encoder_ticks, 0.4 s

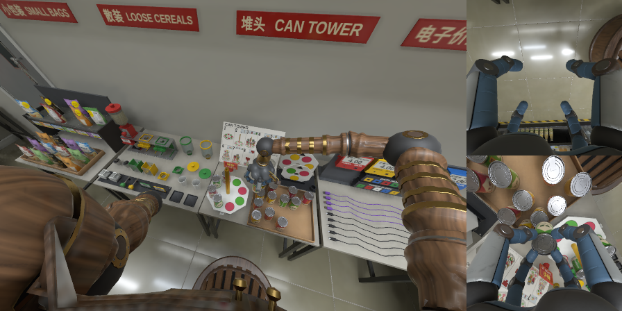R joints 25 85 -113 106 79 -70 -8, 577 -13 177, -1 -1 -100, -5 100 -1, 45, tips 0 -32 178, 32 0 178, 0 33 177, -33 0 177. L joints 33 37 88 94 -37 -94 7, 80 782 26, 0 0 -100, 64 -77 0, 120, tips 0 70 179, 69 0 179, 0 -69 179, -69 0 179. Torso joints 453. Base. Camera 112 20 933, 63 15 -76, 23 -97 0
2327,3015,761,3254,2942,1253,1953,45,0,-32,178,32,0,178,0,33,177,-33,0,177,2422,2468,3049,3114,1627,976,2122,120,0,70,179,69,0,179,0,-69,179,-69,0,179,453,0,0,2048

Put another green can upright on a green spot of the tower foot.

2207,2984,769,3101,2965,1269,1735,30,0,-15,169,7,0,164,0,8,165,-8,0,165,2422,2468,3049,3114,1627,975,2122,121,0,70,179,70,0,179,0,-70,179,-70,0,179,453,0,0,2048
